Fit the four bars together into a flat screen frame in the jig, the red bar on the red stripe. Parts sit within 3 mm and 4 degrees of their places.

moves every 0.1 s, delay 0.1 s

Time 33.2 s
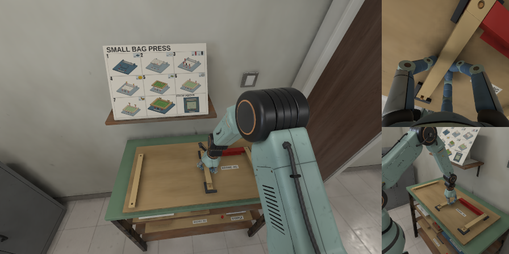C541 R524677366492599513599507512020t500474646i506512641m494512641e539543310

R499500500t500516493i497492496m502492497
R499499500500500498500t500503498i511500503m489500503
R499498500500500497500t500493500i521505505m479505505
R500498500500500497500t500492501i523506506m477506506
R500497500500500498500t500492501i520506504m480507504
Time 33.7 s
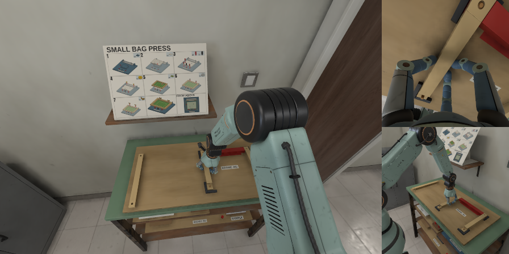C541 R524677366494599513599504512035t500471646i519515645m482515644e538543310

R500497500500500498500t500497500i509502501m490502501
R500496500i502500500m498499500
R500489500i498499500
R498481500i498499500m502499500
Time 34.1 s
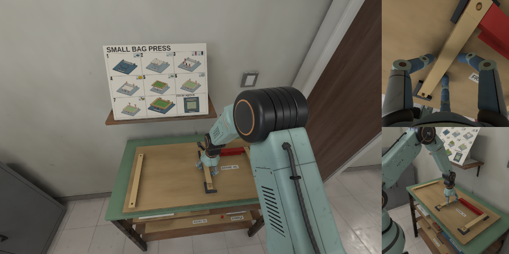C541 R524675366497599513599502512055t500466646i531518647m469518646e537542309

R491479498501500500500
R482482496
R470485495502500501500
R460489494503500502500
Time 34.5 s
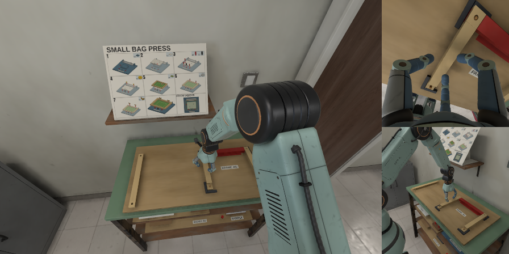C541 R518666365496599514599502512053t500466646i530517647m470517646e536537304

R454491493503500502500
R451492492503501502500
R449493492503501503500
R449495492502500504500
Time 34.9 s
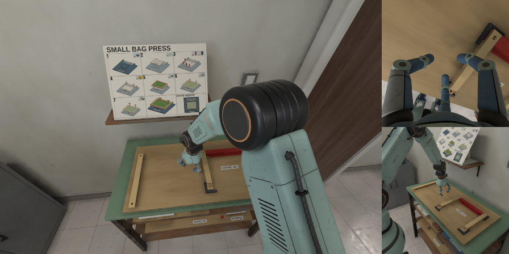C541 R498662362494598519599504511053t500466646i530517647m470517646e529535299

R449497492
R449498492500500502500
R449500492500500502500
R449503492499500501500
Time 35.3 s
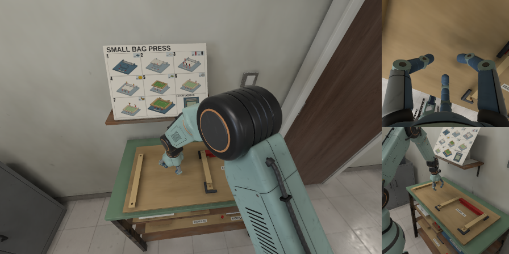C541 R476661359491598520599507511053t500466646i530517647m470517646e519537297

R449504493498500500500
R449506493497500498500
R450508493497501497500
R450510492497501497500
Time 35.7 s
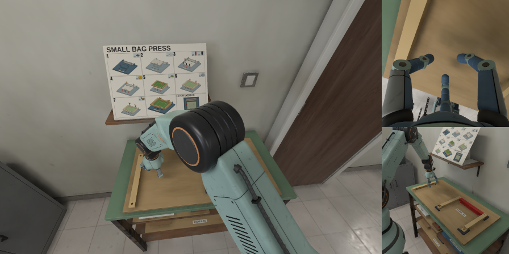C541 R453663355493598517599505510053t500466646i530517647m470517646e507545297

R455511493498500497500
R461512494498500497500
R473510497499500498500
R483507498
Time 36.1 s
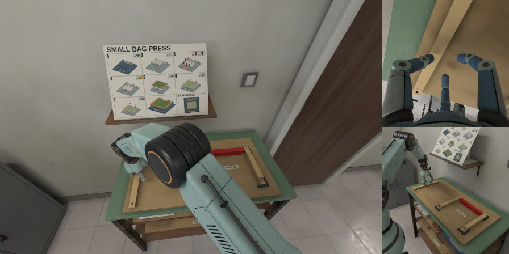C541 R436668352499599513600500510053t500466646i530517647m470517646e495558297

R493504499500500500500
R498501499
hold
hold
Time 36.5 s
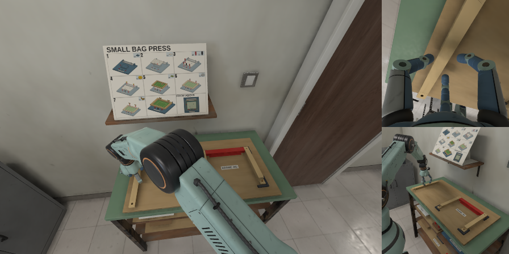C541 R432670351499599513600500510053t500466646i530517647m470517646e491562297

R501505501
R500509502500499500500
R500512501
R500513500
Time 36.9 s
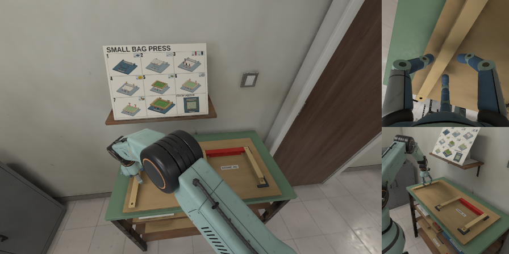C541 R433672352499599513599500510053t500466646i530517647m470517646e491563297

R500512500
R500509500
R500504500
hold
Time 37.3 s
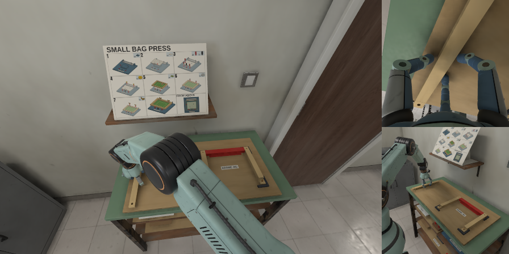C541 R433677352499599513599500510052t500466646i530517647m470517646e490566298

Rt500505500i494497500m505498500
Rt500511500i489494500m510495500
Rt500511500i489494500m510494500
Rt500511500i490494499m510494500
Rt500504498i496496497m503497498
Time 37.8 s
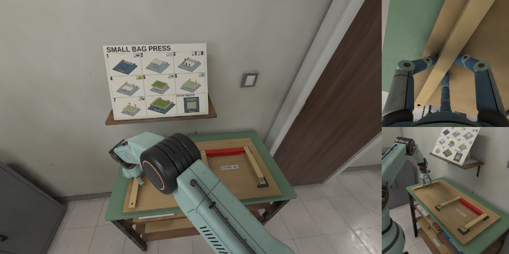C541 R433677352499599513599500510037t500473647i522514647m477514647e490566298

Rt500512494i487490492m512491493
Rt500520490i479484486m520485487
Rt500523489i479484486m521484486
Rt500525489i485484490m516485490
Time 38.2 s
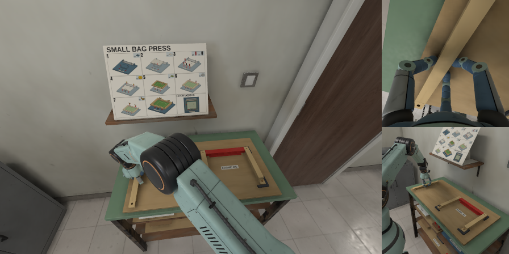C541 R433677352499599513599500510027t500474647i514512644m485512644e490566298

Rt500523489i486485489m513486490
Ri489485491m510486492
hold
hold
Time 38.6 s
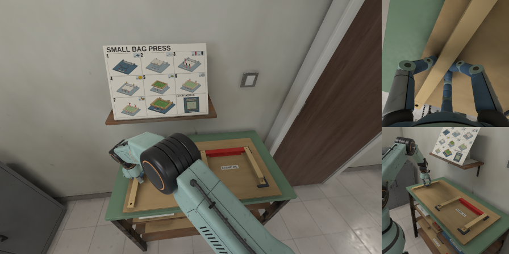C541 R433677352499599513599500510020t500474647i506512641m492512641e490566298

R505490500500498500500
R512480500500495500500
R524477499499491501500i491484491
R535480498499488501500
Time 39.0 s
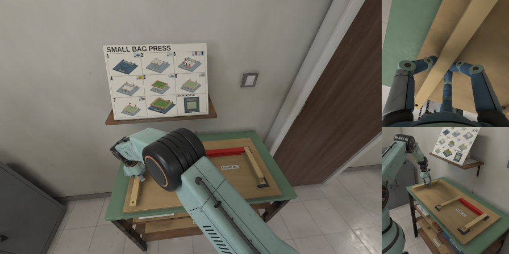C541 R436671352498599513599500516020t500474647i506512641m493512641e492562297

R544484498499485501500m508485492
R549488498498483501500
R550492498498482501500i492483491
R549493498499482500500
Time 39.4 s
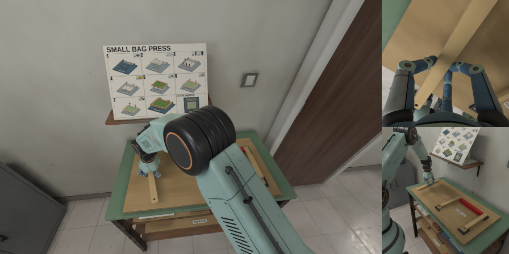C541 R455665351493599510593503538020t500474647i506512641m492512641e504548297

R550493497499482500500
R550494497499482501500
R550496498499482501500t500524489m507484493
R550497498499482500500
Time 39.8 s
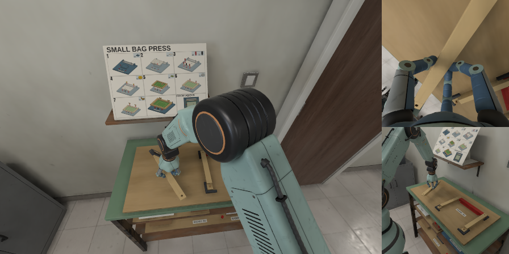C541 R477663350489599507579505561020t500474647i506512641m493512641e517538297

R548498497499482500500i493482492
R549498497499481501500
R549500498499482501500
R549501498499482500500
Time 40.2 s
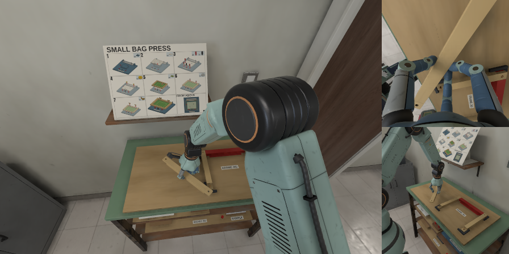C541 R498662349485599502559507580019t500473647i506511642m493511641e529533297

R548502497499482500500
R548504497500482501500
R549505497500481501500i494482492m506483493
R549506497500481500500
